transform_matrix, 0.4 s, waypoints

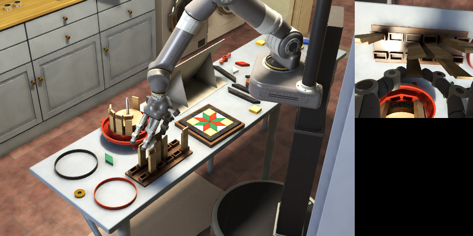R 495 290 917, 1 3 -100, 43 90 4, 25, tips 0 -25 176, 30 116 164, 0 23 178, -30 118 162. Base. Camera -11 1821 2147, 22 -78 -58, -96 -27 1
matrix: -0.901 0.433 0.015 0.495 0.433 0.901 0.035 0.290 0.002 0.038 -0.999 0.917; gripper: 0.025; thumb: 0.000 -0.025 0.176; index: 0.030 0.116 0.164; middle: 0.000 0.023 0.178; ring: -0.030 0.118 0.162
base: 0.000 0.000 0.000

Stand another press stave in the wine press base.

matrix: -0.899 0.437 0.016 0.498 0.437 0.899 0.036 0.287 0.001 0.039 -0.999 0.977; gripper: 0.011; thumb: 0.000 -0.010 0.170; index: 0.030 0.105 0.172; middle: 0.000 0.000 0.168; ring: -0.030 0.105 0.171
